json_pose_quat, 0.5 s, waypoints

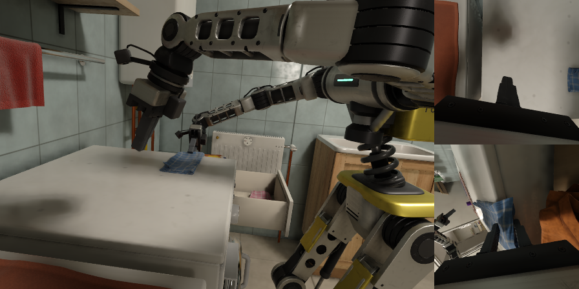R 499 -329 848, 15 86 -50, -8 -49 -87, 32. L 590 183 1001, 37 -14 -92, -36 -93 0, 0. Base. Camera 486 688 1120, -8 -97 -22, -99 7 8
{"right": {"position": [0.499, -0.329, 0.848], "rotation": [0.500, -0.862, 0.072, -0.043], "gripper": 0.032}, "left": {"position": [0.590, 0.183, 1.001], "rotation": [0.034, 0.963, -0.179, 0.196], "gripper": 0.000}, "base": [0.000, 0.000, 0.000]}

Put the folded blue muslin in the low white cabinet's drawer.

{"right": {"position": [0.498, -0.336, 0.855], "gripper": 0.014}}
